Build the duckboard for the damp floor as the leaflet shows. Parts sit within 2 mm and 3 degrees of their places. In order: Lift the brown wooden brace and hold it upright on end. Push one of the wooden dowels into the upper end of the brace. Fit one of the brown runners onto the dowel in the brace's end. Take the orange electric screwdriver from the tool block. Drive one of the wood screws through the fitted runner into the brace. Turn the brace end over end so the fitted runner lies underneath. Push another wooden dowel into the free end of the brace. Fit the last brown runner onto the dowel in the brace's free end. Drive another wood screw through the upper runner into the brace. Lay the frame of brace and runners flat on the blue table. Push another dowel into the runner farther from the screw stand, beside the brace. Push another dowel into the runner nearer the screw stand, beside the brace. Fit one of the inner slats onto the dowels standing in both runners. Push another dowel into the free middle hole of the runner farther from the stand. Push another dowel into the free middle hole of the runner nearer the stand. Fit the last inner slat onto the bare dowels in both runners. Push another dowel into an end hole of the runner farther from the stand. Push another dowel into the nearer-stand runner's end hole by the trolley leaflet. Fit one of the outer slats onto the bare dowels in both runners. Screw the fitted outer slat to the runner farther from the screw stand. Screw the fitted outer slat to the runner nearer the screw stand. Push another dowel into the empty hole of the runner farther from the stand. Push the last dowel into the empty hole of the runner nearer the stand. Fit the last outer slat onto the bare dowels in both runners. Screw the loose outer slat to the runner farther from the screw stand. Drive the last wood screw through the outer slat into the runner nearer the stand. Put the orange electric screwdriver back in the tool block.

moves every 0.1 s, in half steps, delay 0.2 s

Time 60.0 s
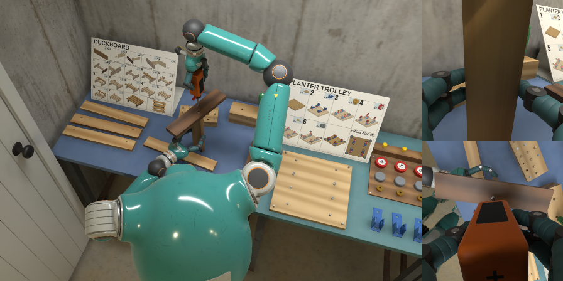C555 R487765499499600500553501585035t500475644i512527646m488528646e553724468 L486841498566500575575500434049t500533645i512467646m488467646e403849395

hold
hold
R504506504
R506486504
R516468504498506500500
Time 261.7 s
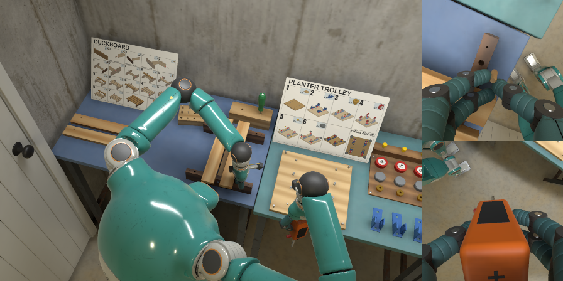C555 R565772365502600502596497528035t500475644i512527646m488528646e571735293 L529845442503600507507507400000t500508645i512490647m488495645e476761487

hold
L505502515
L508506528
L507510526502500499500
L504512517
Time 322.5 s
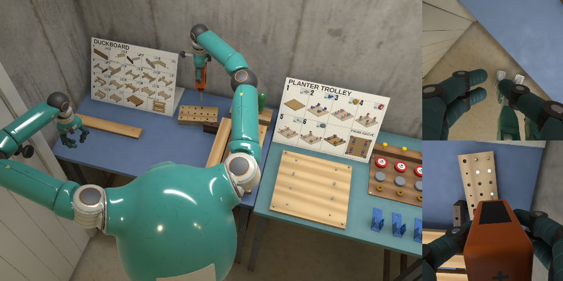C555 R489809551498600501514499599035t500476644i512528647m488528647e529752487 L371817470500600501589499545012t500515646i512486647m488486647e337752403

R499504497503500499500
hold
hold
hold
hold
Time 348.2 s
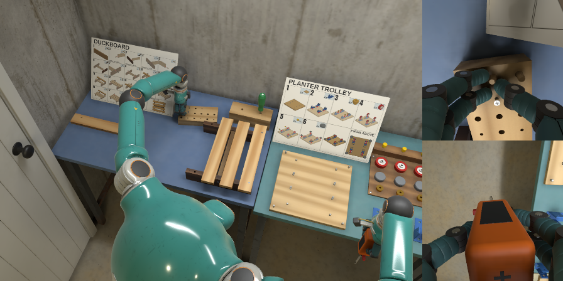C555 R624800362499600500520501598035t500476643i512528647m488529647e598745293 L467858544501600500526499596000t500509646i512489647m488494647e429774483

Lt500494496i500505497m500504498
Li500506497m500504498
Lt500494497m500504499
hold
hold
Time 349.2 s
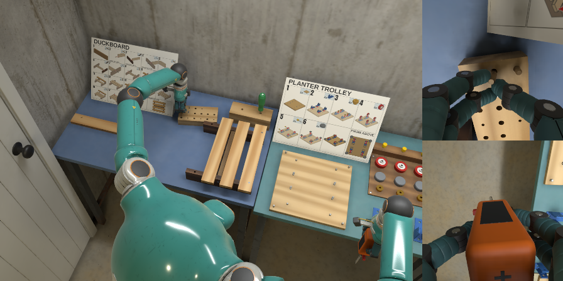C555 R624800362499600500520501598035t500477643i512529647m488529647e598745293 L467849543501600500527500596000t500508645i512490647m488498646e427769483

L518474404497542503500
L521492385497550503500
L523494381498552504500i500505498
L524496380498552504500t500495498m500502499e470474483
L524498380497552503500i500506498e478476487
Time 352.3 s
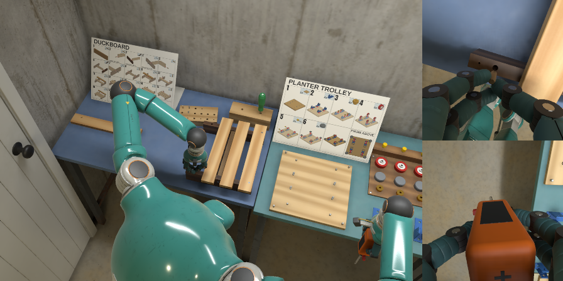C555 R624800362499600499520501598035t500477643i512529647m488529647e598745293 L484847458492599507600509497000t500507646i512490647m488498646e425761482

L500510500
L500506500
L500502500
hold
hold
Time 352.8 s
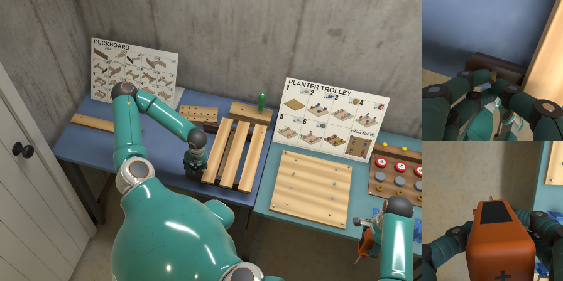C555 R624800362499600500520501598035t500477643i512529647m488529647e598745293 L484848458492599507600509497000t500507646i512490647m488498646e425763482

L500504500
L499506498t500496498i500505498m500502499
Lt500499500i500502500m500501500
Lt500501500i500499500m500499500
L500500500t500502500i500498500m500498500
L500494500t500503500i500497500m500496500
L500482500t500504500i500496500m500495500
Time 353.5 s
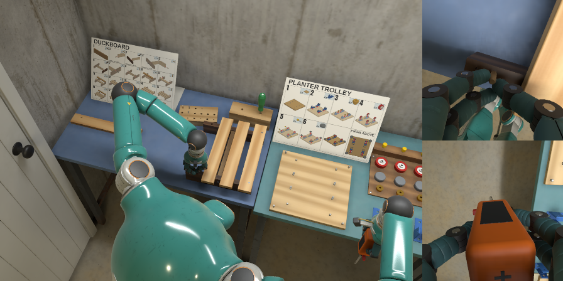C555 R624800362499600499520501598035t500477643i512529647m488529647e598745293 L484849458492599507600509497000t500509646i512488647m488497646e425763482

L500472500t500506500i500495500m500490501
L500470500i500498500
L496474501
L481484508492498491500i500501500m500497500
L468496514486498483500
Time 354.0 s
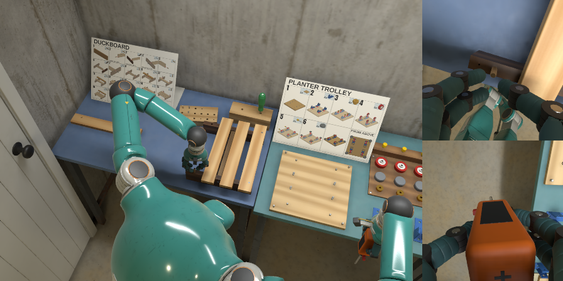C555 R624800362499600500520501598035t500477643i512529647m488529647e598745293 L483843458492599507600509497012t500515646i512485647m488487647e423760481

L473506512488500486500
L490514503m500499500
L500516500
L503516500
L500520500
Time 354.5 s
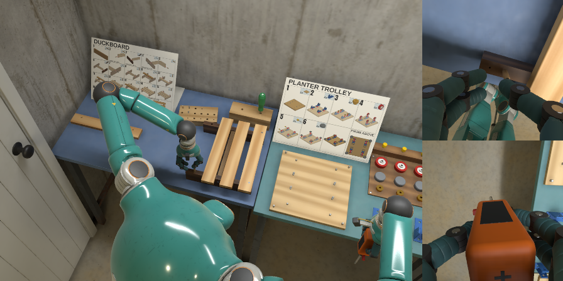C555 R624800362499600500520501598035t500477643i512529647m488529647e598745293 L479844459500600500600500497013t500516646i512485647m488486647e412758477

L497524500
L496530501
L496536501t500502501
L496536501
L491536502t500505503
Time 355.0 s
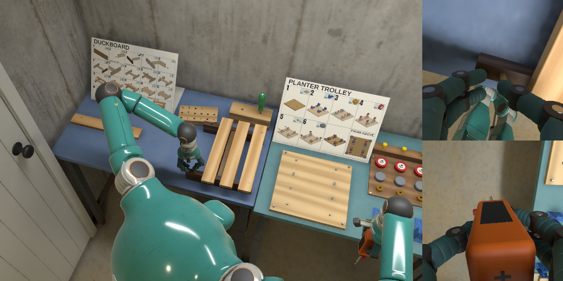C555 R624800362499600500520501598035t500477643i512529647m488529647e598745293 L481848459502600501600498497009t500512643i512485647m488486647e413760478

L488536502t500507504e514512507
L487536500t500508505
L487534500t500509506
Lt500511507
L486532502t500512508
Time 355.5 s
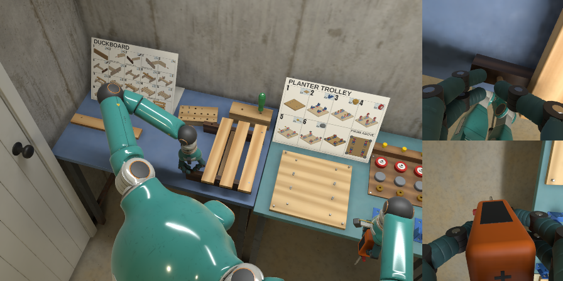C555 R624800362498600499520501598035t500477643i512529647m488529647e598745293 L481850459503600501600497497007t500510641i512485647m488486647e414760479

Lt500514508
Lt500515508
L486524502t500516507
L487498500t500517507
L490468506500496506500
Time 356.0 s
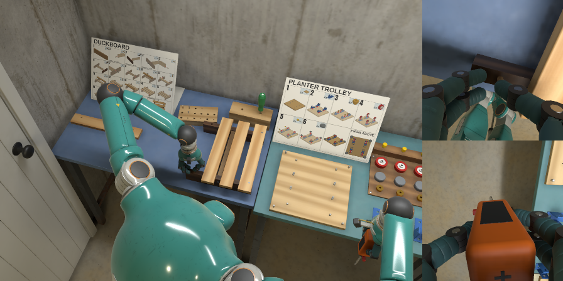C555 R624800362499600499520501598035t500477643i512529647m488529647e598745293 L480850459503600501600497497009t500512644i512485647m488486647e413760478

L496444532500486503500t500512504
L492436562501474502500t500495498
L487462590500462500500t500490496
L485492609498454501500t500490496
L485506618498452501500
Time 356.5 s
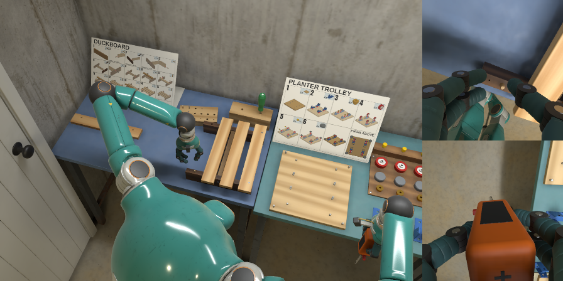C555 R624800362499600500520500598035t500477643i512529647m488529647e598745293 L478838471501600501599499515018t500521648i512485647m488486647e407754474

L485508618500452500500
L483506616502452499500
L485506615500452500500e522506510
L486508617500450500500
L486506617503450500500
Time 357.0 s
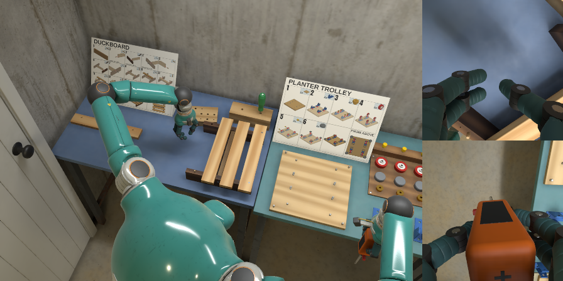C555 R624799362499600500520500598035t500477643i512529647m488529647e598745293 L473840506501600499580500560013t500516646i512485647m488486647e409756476

L482510615501452502500
Rt500536480m500469490 L483506616500452500500
L485506615500452500500
L485508612503454500500
L486516595503460500500
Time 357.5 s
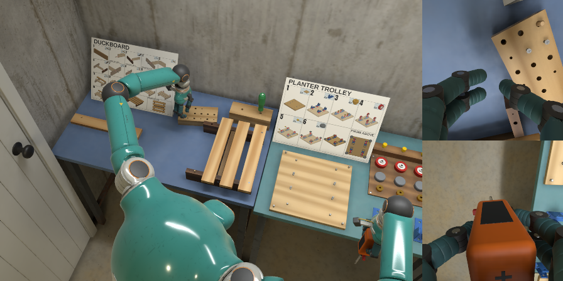C555 R624800362499600500520501598035t500477643i512529647m488529647e598745293 L470841534501600499549500587013t500516646i512485647m488486647e421763481

L488524578501466502500
L492532549501480502500
L498536520
L498526504
hold
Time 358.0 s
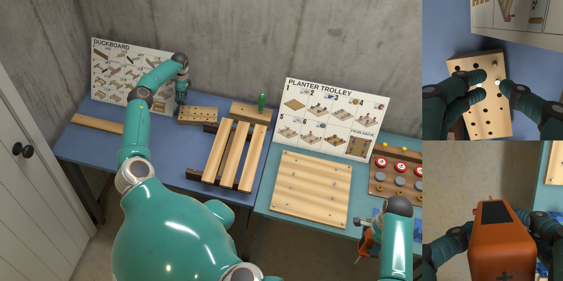C555 R624800362499600500520501598035t500477643i512529647m488529647e598745293 L468848551500600500527500596013t500516646i512485647m488486647e438774484

hold
hold
L500518500500498500500
L500532500
L500534500
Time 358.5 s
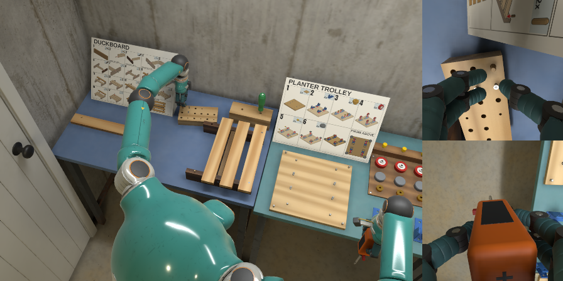C555 R624800362499600500520501598035t500477643i512529647m488529647e598745293 L468851551500600500526500596013t500516646i512485647m488486647e438775484

L498526501
L500524500
L500522500
L500512500
L500504500
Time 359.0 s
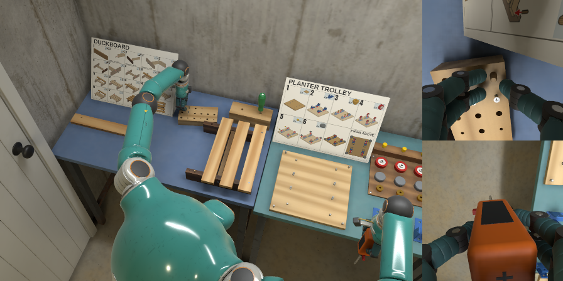C555 R624800362499600500520501598035t500477643i512529647m488529647e598745293 L468858551500600500526500596013t500516646i512485647m488486647e441780484

hold
Lt500495500i500505500m500504500
Lt500494500m500505500
Lt500494500i500505500m500505500
Lt500494500i500506500m500505500
Lt500494500i500506500m500505500
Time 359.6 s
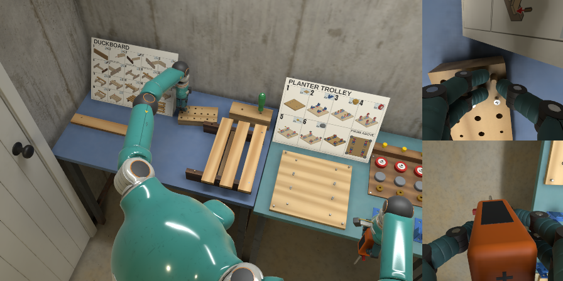C555 R624800362499600500520501598035t500477643i512529647m488529647e598745293 L468858551500600501526499597003t500511646i512490647m488490647e441780484

Lt500498500i500501500m500503500
Lt500496498i500504498m500502499
Lt500493496i500506497m500503498
hold
Lt500493497i500507498m500503499
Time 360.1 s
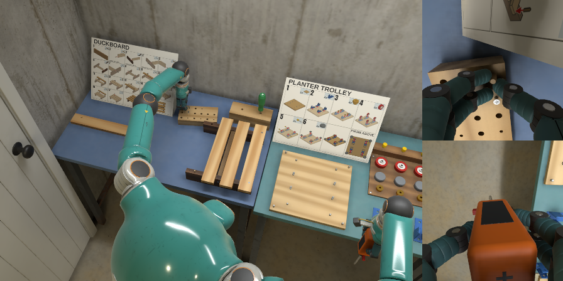C555 R624800362499600499520501598035t500477643i512529647m488529647e598745293 L468858551500600500526499597000t500508645i512491647m488495645e441780484

hold
hold
L500484500
L500460500
L503430497500502500500t500495498i500508497
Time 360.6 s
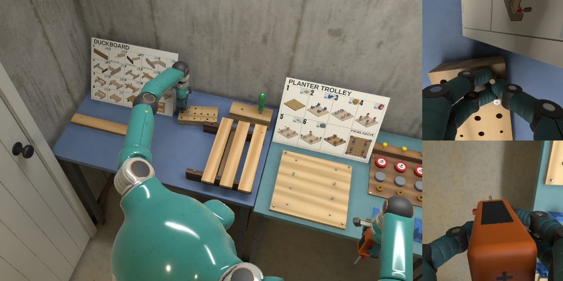C555 R624800362499600499520501598035t500477643i512529647m488529647e598745293 L468857551500600500526500596000t500507645i512490648m488497645e440779484

L511420488498506501500t500498499i500507497m500499500
L539438462497522503500
L565468434497540505500
L578484421497548505500i500506498e493466498
L582490420497548505500e507472499
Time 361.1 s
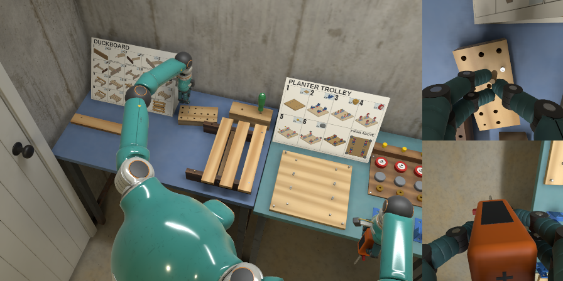C555 R624800362499600500520501598035t500477643i512529647m488529647e598745293 L476841543498600499541502591000t500508646i512491647m488496645e435768484

L583492419497550505500
L581494419497548505500
L573498428495544504500
L562510440495536504500
L536524465497522503500
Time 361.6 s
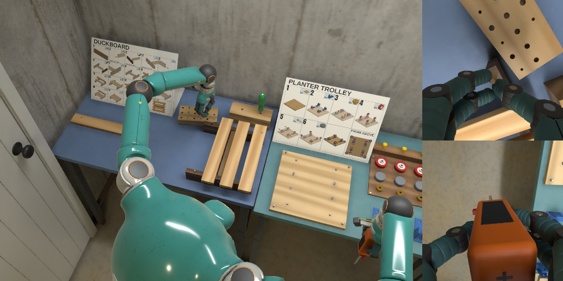C555 R624800362499600500520501598035t500477643i512529647m488529647e598745293 L497839522493600499576506564000t500508646i512491647m488496645e439763484

L512532487
L500524500
L498510501
hold
hold
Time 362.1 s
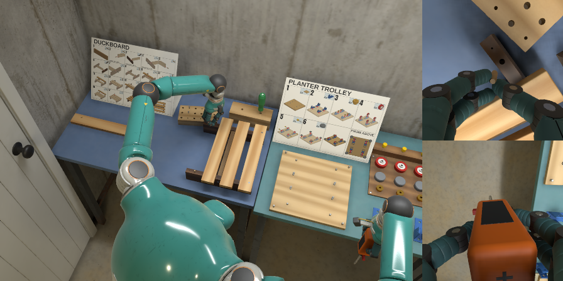C555 R624800362499600500520501598035t500477643i512529647m488529647e598745293 L501845518491600498582508556000t500508646i512491647m488496645e443766484

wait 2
L500502500
L500504500
L500504500
hold
Rm500468488
hold
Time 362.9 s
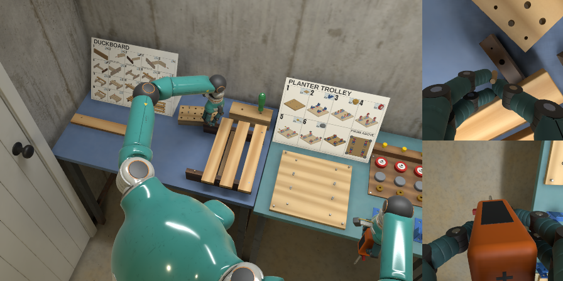C555 R624800362499600500520501598035t500477643i512529647m488529647e598745293 L501845518491600498582508557000t500508646i512491647m488496645e443766484

L500500503
L500504513504500502500
L501508520505500503500
L501510517
L499512508501500502500
L500512503
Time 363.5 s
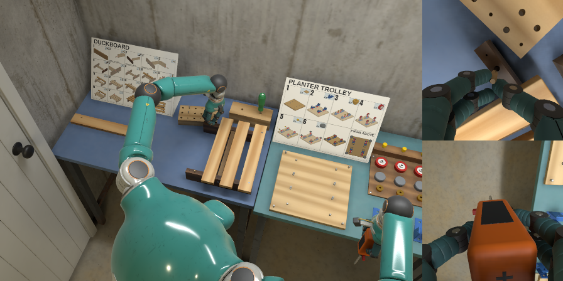C555 R624800362499600499520501598035t500477643i512529647m488529647e598745293 L502847521490599501582508557000t500508646i512491647m488496645e445767484

L500510500
hold
hold
hold
hold
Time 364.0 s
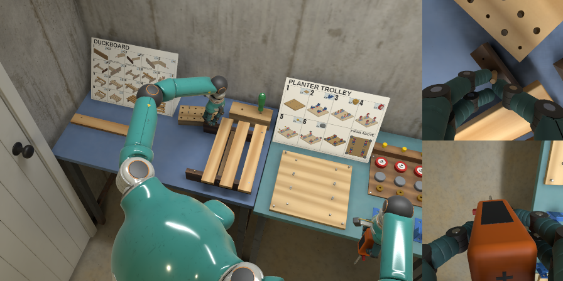C555 R624800362499600500520501598035t500477643i512529647m488529647e598745293 L502849521489599501582508557000t500508646i512491647m488496645e446768484

L500504500
L500506500t500498499i500505498
Lt500499500i500502499
Lt500501500i500499500m500499500
Lt500502500i500498500m500497500
Lt500504500i500497500m500496500
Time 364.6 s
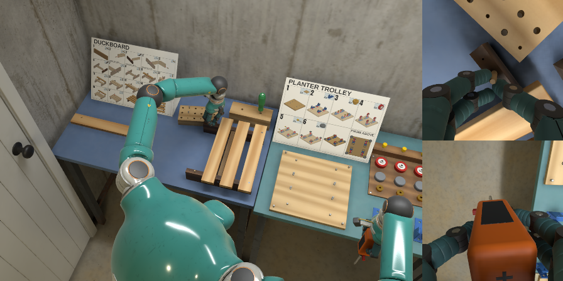C555 R624800362499600500520501598035t500477643i512529647m488529647e598745293 L502849521489599501582508557000t500509646i512490648m488495645e446768484

Lt500505500i500496500m500495500
Lt500506500i500496500m500494501
Lt500504500i500497499m500494501
Lt500502500i500499499
hold
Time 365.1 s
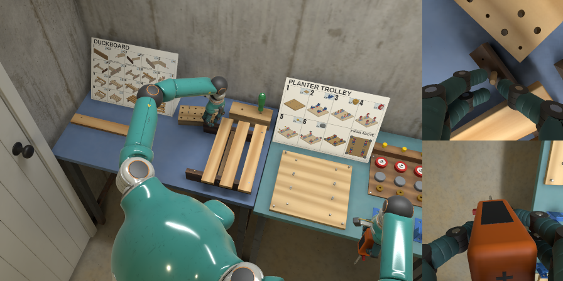C555 R624800362499600500520501598035t500477643i512529647m488529647e598745293 L502849521489599501582508557012t500516646i512485647m488488646e446769484

hold
L500498500
L500494500
L500482500
L499472498
L499470498
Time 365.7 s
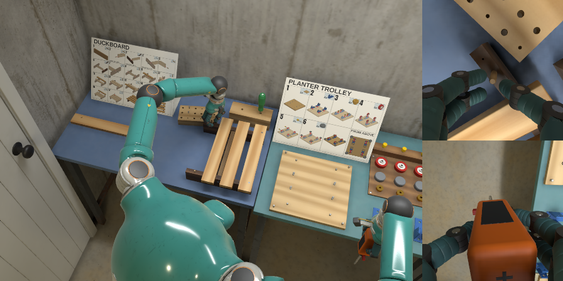C555 R624800362499600500520501598035t500477643i512529647m488529647e598745293 L502848521489599501582508557013t500516646i512485647m488486646e446768484

L497474500499500498500
L482486497498500488500
L466496494499500480500
L472506495500500484500
L490512498499500493500
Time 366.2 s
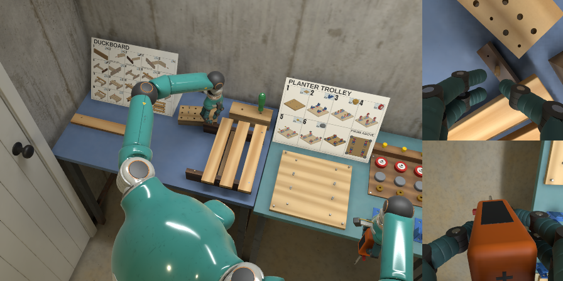C555 R624800362499600500520501598035t500477643i512529647m488529647e598745293 L498843520497600501582502557013t500516646i512485647m488486646e437764484

L500516500
L503516500
L501520502
L498526501
L497534500
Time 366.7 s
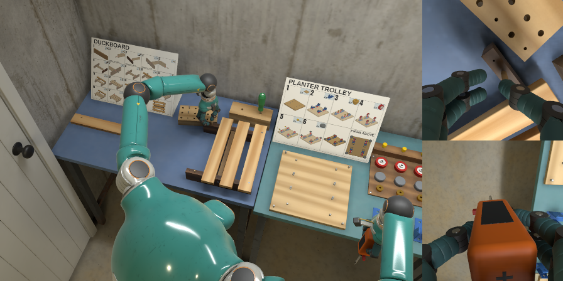C555 R624800362499600500520501598035t500477643i512529647m488529647e598745293 L498846520501600500582499557012t500514645i512485647m488486646e435766484

L496538498
L495540497t500504502
L492540496
L490542495t500507504
L490542495t500509505
